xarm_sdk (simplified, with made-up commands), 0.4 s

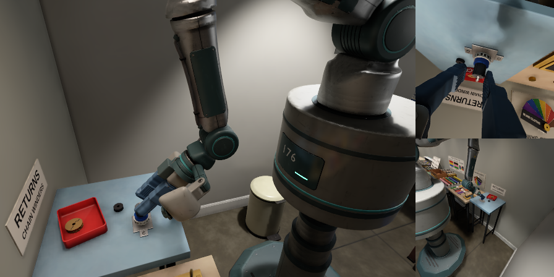R 541 -75 63, 72 -10 -69, 15 99 1, 37. Base. Camera 580 373 496, -36 -80 -49, -92 40 3
arm.set_servo_cartesian([541.2, -75.5, 62.9, 179.0, 46.6, 170.5])
arm.set_gripper_position(354)
base.move(0.0, 0.0, 0.0)

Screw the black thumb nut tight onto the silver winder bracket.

arm.set_servo_cartesian([538.3, -89.6, 93.3, 179.5, 33.5, 169.3])
base.move(0.1, 0.0, 0.0)
